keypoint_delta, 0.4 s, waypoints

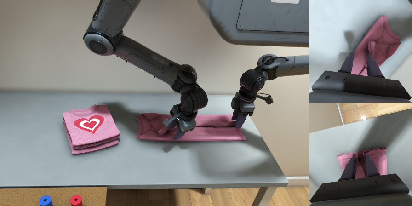R 390 655 830, -1 100 9, 6 9 -99, 32. L 120 646 738, -17 93 31, -45 -35 82, 40. Base. Camera 1476, 4 57 82, 100 -6 0

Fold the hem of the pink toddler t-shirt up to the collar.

R500502508502507460502493471 L500497499511511487509502483 B500500500
